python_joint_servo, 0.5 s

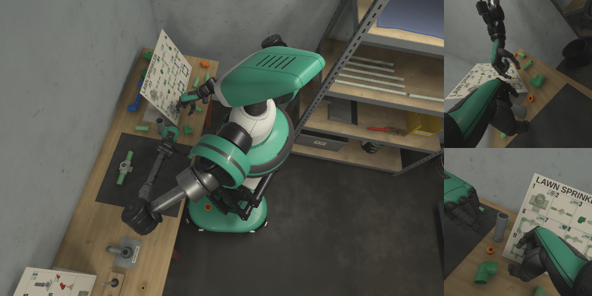R joints 43 63 -82 119 17 -26 71, 387 -89 97, 2 38 -93, 92 36 16, 24, tips 15 20 124, 15 74 126, 7 44 74, -10 40 66, -22 39 59. L joints 55 61 -97 121 28 -18 8, 352 65 94, 33 -13 -93, -22 95 -21, 38, tips 15 -10 124, 15 -83 126, 6 -44 74, -10 -40 66, -21 -39 60. Torso joints 361. Base. Camera -114 503 1305, 17 -39 -90, -85 -52 7
right.servo_j([0.743, 1.092, -1.430, 2.071, 0.302, -0.453, 1.232])
right.gripper.move(0.024)
right.move_thumb(0.015, 0.020, 0.124)
right.move_index(0.015, 0.074, 0.126)
right.move_middle(0.007, 0.044, 0.074)
right.move_ring(-0.010, 0.040, 0.066)
right.move_little(-0.022, 0.039, 0.059)
left.servo_j([0.956, 1.067, -1.689, 2.119, 0.487, -0.318, 0.134])
left.gripper.move(0.038)
left.move_thumb(0.015, -0.010, 0.124)
left.move_index(0.015, -0.083, 0.126)
left.move_middle(0.006, -0.044, 0.074)
left.move_ring(-0.010, -0.040, 0.066)
left.move_little(-0.021, -0.039, 0.060)
torso.move(0.361)
base.move(0.000, 0.000, 0.000)

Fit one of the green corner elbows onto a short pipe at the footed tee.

right.move_ring(-0.010, 0.041, 0.065)
right.move_little(-0.021, 0.039, 0.059)
left.servo_j([0.936, 0.848, -1.723, 2.065, 0.361, -0.329, -0.009])
left.move_index(0.015, -0.084, 0.126)
left.move_middle(0.006, -0.044, 0.075)
left.move_little(-0.022, -0.039, 0.059)
